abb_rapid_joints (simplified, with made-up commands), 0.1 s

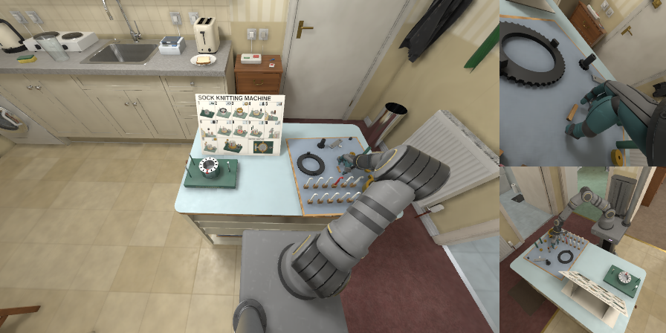R joints 47 43 7 94 55 25 -92, 493 -279 35, 0 -1 -100, 100 3 0, 31, tips 13 10 105, 13 69 105, 5 37 62. Torso joints 536. Base. Camera 13 160 698, 58 1 -81, 2 -100 0
MoveAbsJ [47.3,42.9,6.9,94.1,54.7,25.3,-92.0], v10, fine, tool0;
g_MoveTo 30.5;
Set_thumb [12.7,10.0,104.6];
Set_index [12.9,69.3,105.4];
Set_middle [5.2,36.8,61.9];
Set_torso [535.8];
Set_base [0.0,0.0,0.0];

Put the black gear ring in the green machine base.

MoveAbsJ [46.6,41.6,6.1,94.4,53.9,26.1,-90.5], v60, fine, tool0;
g_MoveTo 31.5;
Set_thumb [12.1,8.8,104.6];
Set_index [12.9,69.0,105.4];
Set_middle [5.3,36.9,62.0];
